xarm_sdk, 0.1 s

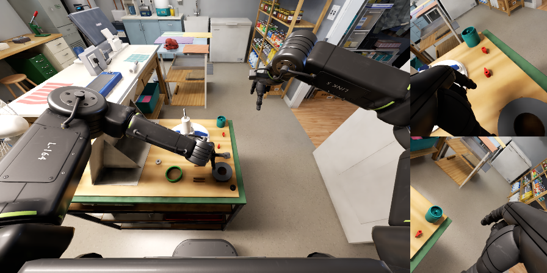R 563 -183 305, 0 0 -100, 100 0 0, 61, tips 13 -11 103, 13 89 104, 6 37 62, -9 33 55, -18 32 50. L 453 -36 84, -5 -22 -97, -100 2 5, 59, tips 13 9 104, 13 -88 104, 5 -36 63, -8 -34 55, -18 -33 50. Base. Head 0 49. Camera 133 0 590, 66 0 -75, 0 -100 0
right.set_servo_cartesian([563.3, -182.7, 305.2, -179.9, 0.0, 90.0])
right.set_gripper_position(641)
right.move_thumb(12.7, -10.6, 103.2)
right.move_index(12.6, 88.8, 103.8)
right.move_middle(5.6, 36.7, 62.4)
right.move_ring(-8.6, 33.5, 55.5)
right.move_little(-18.3, 32.4, 50.5)
left.set_servo_cartesian([452.6, -36.2, 84.4, 177.0, -13.0, -90.2])
left.set_gripper_position(622)
left.move_thumb(13.1, 9.2, 103.6)
left.move_index(12.9, -88.1, 104.2)
left.move_middle(5.1, -36.5, 62.7)
left.move_ring(-8.3, -33.7, 55.5)
left.move_little(-18.3, -33.3, 49.8)
base.move(0.0, 0.0, 0.0)
head.move(-0.1, 48.6)

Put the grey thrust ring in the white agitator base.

right.set_servo_cartesian([563.8, -180.0, 305.3, -179.8, 0.2, 90.0])
right.set_gripper_position(640)
right.move_thumb(12.5, -10.3, 103.3)
right.move_index(12.5, 89.0, 104.2)
right.move_middle(5.6, 36.7, 62.3)
right.move_ring(-8.7, 33.6, 55.4)
right.move_little(-18.1, 32.4, 50.3)
left.set_servo_cartesian([453.0, -34.0, 84.4, 177.0, -13.1, -90.2])
left.set_gripper_position(621)
left.move_thumb(13.0, 9.5, 104.0)
left.move_index(12.2, -87.8, 104.3)
left.move_middle(5.0, -36.2, 63.2)
left.move_ring(-8.3, -34.5, 55.3)
left.move_little(-18.2, -33.3, 49.9)
base.move(-8.1, -21.4, 2.6)
head.move(0.0, 48.6)
